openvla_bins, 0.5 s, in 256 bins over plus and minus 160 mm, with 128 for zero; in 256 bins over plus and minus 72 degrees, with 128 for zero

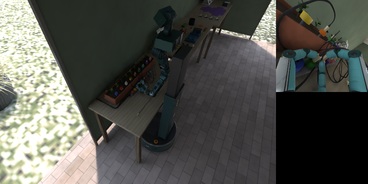R 26 -116 1842, -27 -71 65, 93 -38 -2, 27, tips 0 -22 136, 19 11 136, -19 11 137. Base. Camera 2154, -1 -68 -73

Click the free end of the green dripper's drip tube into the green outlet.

134 135 105 128 128 128 66 128 124 128 133 131 128 125 130 128 128 128 128
